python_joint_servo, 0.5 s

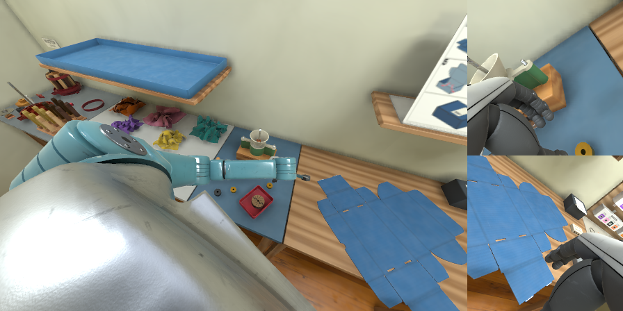R joints -13 42 9 116 36 -63 12, 385 -398 155, 0 0 -100, 100 0 0, 96, tips 15 -12 123, 21 106 124, 4 106 125. L joints 29 23 -48 93 -2 -94 88, 475 217 105, 0 0 -100, -70 -71 0, 42, tips 15 -18 125, 24 -75 126, 7 -76 125. Torso joints 446. Base. Head 47 50. Camera 82 56 699, 44 47 -77, 73 -68 0
right.servo_j([-0.227, 0.735, 0.151, 2.016, 0.628, -1.097, 0.213])
right.gripper.move(0.096)
right.move_thumb(0.015, -0.012, 0.123)
right.move_index(0.021, 0.106, 0.124)
right.move_middle(0.004, 0.106, 0.125)
left.servo_j([0.513, 0.401, -0.840, 1.619, -0.036, -1.644, 1.528])
left.gripper.move(0.042)
left.move_thumb(0.015, -0.018, 0.125)
left.move_index(0.024, -0.075, 0.126)
left.move_middle(0.007, -0.076, 0.125)
torso.move(0.446)
base.move(0.000, 0.000, 0.000)
head.move(0.819, 0.873)

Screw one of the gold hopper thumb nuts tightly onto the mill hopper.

left.servo_j([0.489, 0.332, -0.872, 1.422, -0.095, -1.522, 1.628])
left.gripper.move(0.043)
left.move_thumb(0.016, -0.018, 0.125)
left.move_index(0.024, -0.076, 0.125)
head.move(0.816, 0.872)
